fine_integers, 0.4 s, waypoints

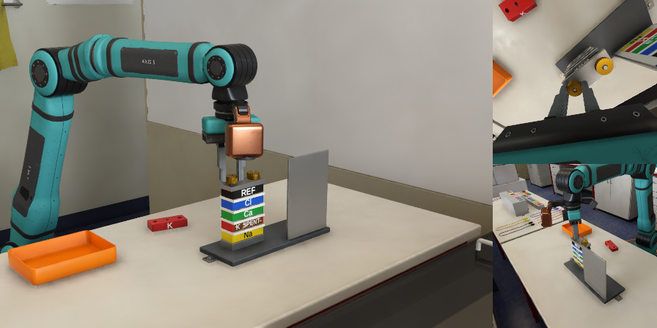R 802 -122 173, 0 0 -100, 73 68 0, 26. Camera 1418 -1216 521, -45 85 -25, 88 47 0
80189,-12223,17261,12486,28823,7,2556

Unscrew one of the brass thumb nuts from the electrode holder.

80166,-12223,17230,-3713,31202,19,30
